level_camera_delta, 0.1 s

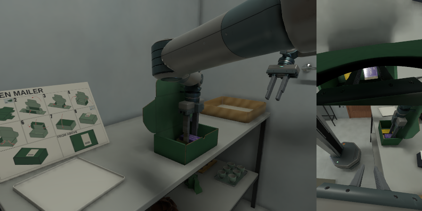R 536 201 994, -43 82 -39, -60 6 80, 36. L 144 363 897, 0 100 0, 68 0 74, 51. Base. Camera 1161, 0 24 97, 100 -1 0

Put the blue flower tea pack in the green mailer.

R489499500501499499500 L500501500500500500498 B500500500
